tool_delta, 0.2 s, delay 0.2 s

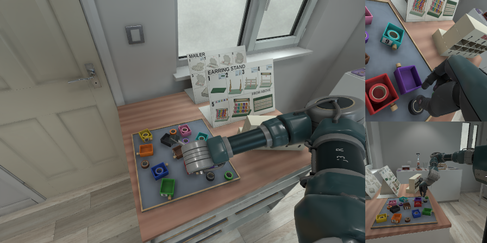R 100 538 347, 4 100 5, 65 -6 76, 5, tips 15 33 124, 15 61 126, 7 44 74, -10 40 66, -22 39 60. Base. Head -23 42. Camera 1431, 0 67 74, 100 0 0

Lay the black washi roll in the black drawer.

R478505500507499509499t500500500i500500500m500500500r500500499l501500499 B500500500
